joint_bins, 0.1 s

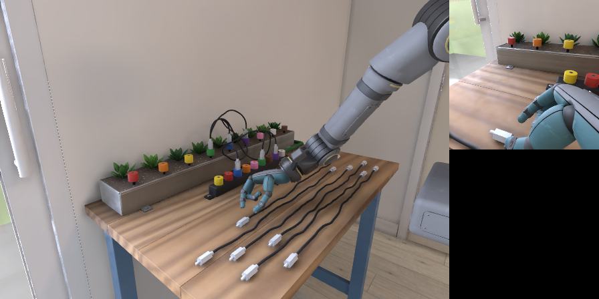R joints -63 51 -36 114 -32 -43 105, 468 321 37, -5 71 -70, 100 3 -3, 13, tips 13 21 104, 13 57 105, 5 36 63. Torso joints 545. Base. Camera 128 773 354, 65 -70 -30, -73 -68 -1

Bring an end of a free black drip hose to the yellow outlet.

127 132 130 124 134 130 126 43 128 128 128 128 128 128 128 128 128 128 128 128 128
